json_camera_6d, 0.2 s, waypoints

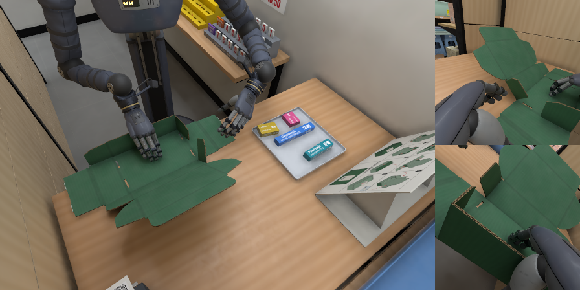R -230 0 906, 4 70 71, 56 57 -60, 96, tips 16 -9 124, 21 105 124, 4 107 125, -13 107 122, -28 103 103. L 13 -87 896, -73 52 45, -2 -67 74, 96, tips 15 12 123, 21 -105 124, 4 -106 126, -13 -106 122, -28 -103 103. Base. Camera 734, 4 -61 -79
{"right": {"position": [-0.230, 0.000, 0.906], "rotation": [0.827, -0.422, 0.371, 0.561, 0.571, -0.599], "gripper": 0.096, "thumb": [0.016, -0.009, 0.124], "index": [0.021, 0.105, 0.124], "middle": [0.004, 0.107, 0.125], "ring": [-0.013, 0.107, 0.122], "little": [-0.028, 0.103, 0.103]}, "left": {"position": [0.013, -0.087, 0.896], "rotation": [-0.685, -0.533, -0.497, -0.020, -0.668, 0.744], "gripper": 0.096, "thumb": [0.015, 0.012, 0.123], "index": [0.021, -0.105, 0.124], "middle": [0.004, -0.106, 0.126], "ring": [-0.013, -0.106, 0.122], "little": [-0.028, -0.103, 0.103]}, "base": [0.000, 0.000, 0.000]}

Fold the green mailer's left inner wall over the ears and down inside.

{"right": {"position": [-0.233, 0.008, 0.919], "rotation": [0.828, -0.424, 0.367, 0.561, 0.617, -0.552], "gripper": 0.085, "thumb": [0.015, -0.010, 0.123], "index": [0.021, 0.106, 0.124], "middle": [0.004, 0.094, 0.129], "ring": [-0.012, 0.106, 0.122], "little": [-0.028, 0.105, 0.102]}, "left": {"position": [0.015, -0.092, 0.900], "rotation": [-0.633, -0.625, -0.457, -0.005, -0.588, 0.809], "gripper": 0.096, "thumb": [0.015, 0.012, 0.123], "index": [0.021, -0.106, 0.124], "middle": [0.004, -0.105, 0.126], "ring": [-0.013, -0.106, 0.121], "little": [-0.028, -0.104, 0.102]}, "base": [0.000, 0.000, 0.000]}
